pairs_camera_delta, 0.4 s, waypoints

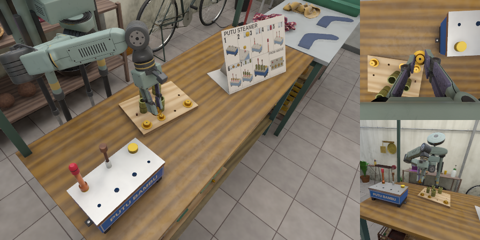R -85 -48 801, 15 79 59, -69 51 -51, 21. Base. Camera 781, 7 -66 -75

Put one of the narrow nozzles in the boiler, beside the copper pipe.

position x=-51 y=+59 z=-124 rotation rx=-1.9 ry=+15.5 rz=+17.9 grip=-5 | base forward=+0 left=+0 turn_left=+0.0
